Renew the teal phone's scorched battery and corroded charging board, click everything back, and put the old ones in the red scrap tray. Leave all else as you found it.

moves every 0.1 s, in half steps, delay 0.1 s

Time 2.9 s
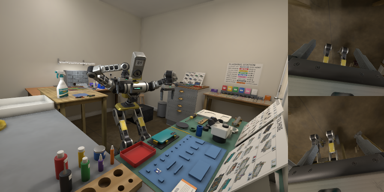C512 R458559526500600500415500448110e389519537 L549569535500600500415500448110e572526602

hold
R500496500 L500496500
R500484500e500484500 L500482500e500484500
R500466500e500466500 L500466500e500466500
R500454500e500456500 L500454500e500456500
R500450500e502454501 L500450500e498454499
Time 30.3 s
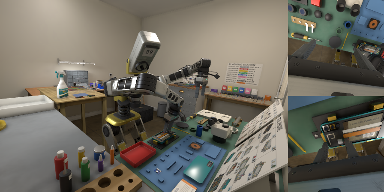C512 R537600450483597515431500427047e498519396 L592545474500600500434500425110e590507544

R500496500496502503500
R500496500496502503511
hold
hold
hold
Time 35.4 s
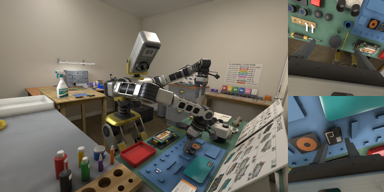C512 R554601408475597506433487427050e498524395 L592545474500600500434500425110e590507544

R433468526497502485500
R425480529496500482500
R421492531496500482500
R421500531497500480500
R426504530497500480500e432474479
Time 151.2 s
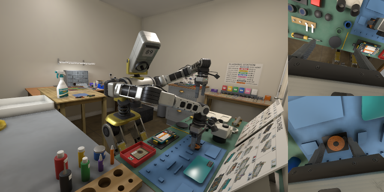C512 R572605418500600500431500427066e504532400 L592545474500600500434500425110e590507544

R500492500
R500488500
R500490500
R500494500
hold
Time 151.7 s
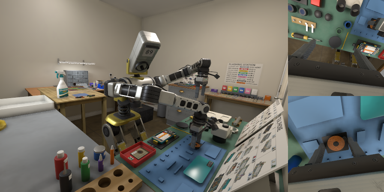C512 R572603418500600500431500427066e504531400 L592545474500600500434500425110e590507544

hold
R478482507
R455466517
R431466525
R414478532
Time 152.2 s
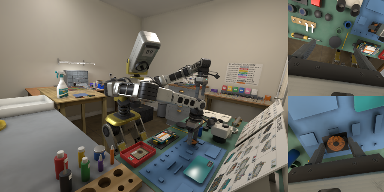C512 R563598421500600500431500427066e498526395 L592545474500600500434500425110e590507544

R405490537e447466464
R402498538e452472471
R402500538
R406502535
R422512530
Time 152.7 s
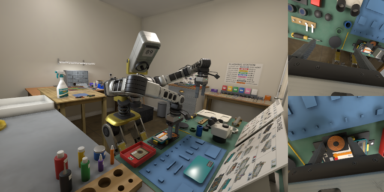C512 R537596431501600500431500427066e484520386 L592545474500600500434500425110e590507544

R442518522
R469514511
hold
R499502502
hold
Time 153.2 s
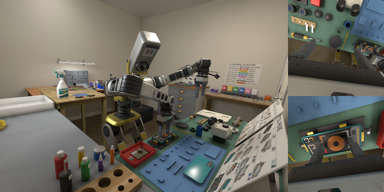C512 R530599434500600500431500427066e482520385 L592545474500600500434500425110e590507544

hold
R500504500
R500508500
hold
hold
hold
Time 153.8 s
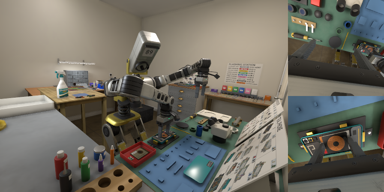C512 R530600434500600500431500427066e482521385 L592545474500600500434500425110e590507544

R500500500500500500506
hold
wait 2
R500498500
R499496502
R499494502
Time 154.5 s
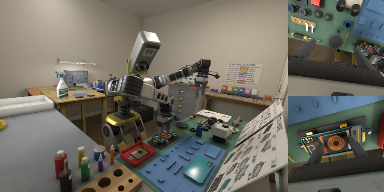C512 R529600434500600500431500427072e482521385 L592545474500600500434500425110e590507544

hold
hold
R500500500500500500460
R500500500500500500460
R500500500500500500479
